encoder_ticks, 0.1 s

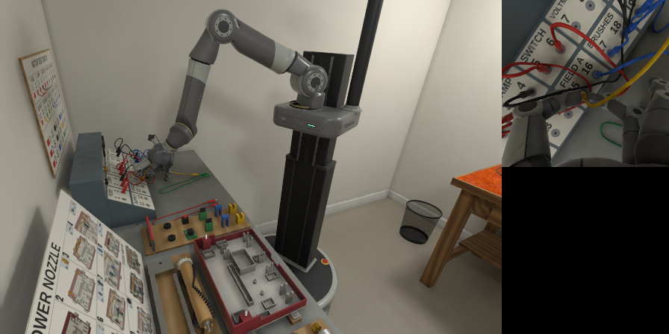R joints 37 59 -1 106 32 -31 122, 551 -455 73, 37 -54 -76, -93 -16 -35, 5, tips 0 -17 157, 30 112 167, 0 11 159, -30 112 167. Torso joints 921. Base. Camera 1078 494 609, -73 -54 -43, -62 79 6
2471,2722,2033,3251,2410,1701,3436,5,0,-17,157,30,112,167,0,11,159,-30,112,167,921,0,0,2048

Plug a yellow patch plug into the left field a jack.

2465,2713,2034,3268,2418,1690,3439,22,0,-23,158,30,124,157,0,22,160,-30,124,157,922,0,0,2048
